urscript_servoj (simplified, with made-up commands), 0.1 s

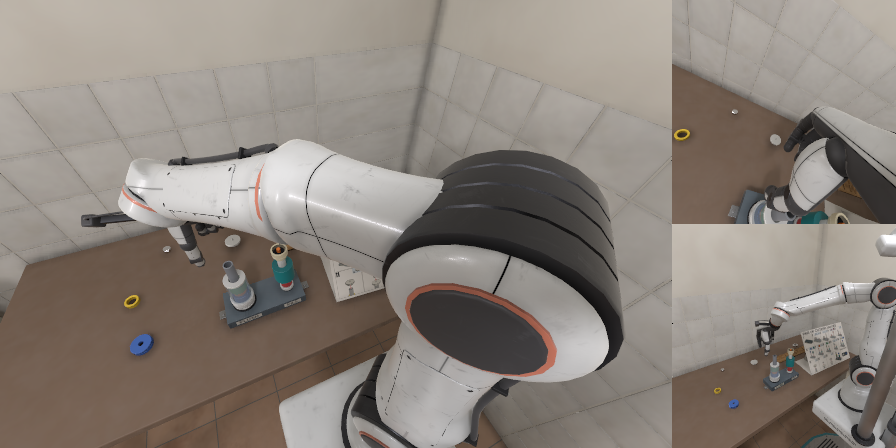R joints -35 -5 117 -47 49 54, 529 254 239, 1 9 -100, 99 -17 0, 42, tips 22 20 176, 22 105 167, 9 62 106, -14 57 94, -30 55 85. Torso joints 519. Base. Camera 15 125 737, 64 -28 -71, -40 -92 0
servoj([-0.6122, -0.0874, 2.0438, -0.8129, 0.8554, 0.9418])
rq_move(176)
set_thumb([0.022, 0.020, 0.176])
set_index([0.022, 0.105, 0.167])
set_middle([0.009, 0.062, 0.106])
set_ring([-0.014, 0.057, 0.094])
set_little([-0.030, 0.055, 0.085])
set_torso([0.519])
set_base([0.000, 0.000, 0.0000])

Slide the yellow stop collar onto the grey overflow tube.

servoj([-0.6507, 0.0070, 1.9925, -0.8184, 0.7956, 1.0294])
rq_move(196)
set_thumb([0.023, 0.030, 0.158])
set_index([0.023, 0.102, 0.158])
set_middle([0.008, 0.062, 0.105])
set_little([-0.030, 0.056, 0.084])
set_base([0.000, 0.000, -0.0001])
